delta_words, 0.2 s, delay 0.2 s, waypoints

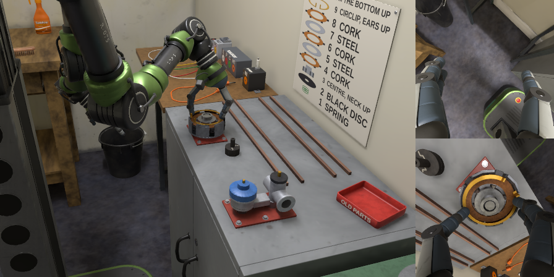R 18 528 1065, -1 100 0, -93 -1 36, 79, tips 0 -35 145, 12 55 147, -12 66 146. L -382 762 1396, 22 88 42, 83 5 -56, 126, tips 0 75 145, 12 -74 147, -12 -74 147. Base. Camera 1500, 1 50 86, 100 -2 0

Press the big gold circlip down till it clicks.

R down 4 near 1 tipaway 0 close 14t500505498i500477499m500500501 L right 0 tipaway 1 B500500500
